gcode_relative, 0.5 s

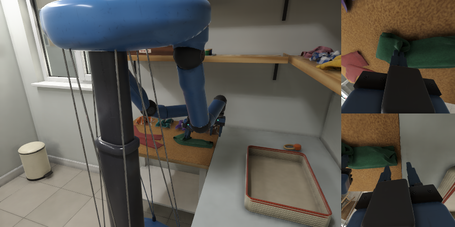R 539 -185 872, -2 7 -100, 30 -95 -7, 45. L 520 11 818, 8 30 -95, -24 -92 -31, 4. Base. Camera -633 -570 1460, 80 49 -35, 52 -85 -2

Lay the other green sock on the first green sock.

T2 G91 G1 X-0.4 Y-5.5 Z-4.8 A0.2 B0.0 C-0.1 S15.9
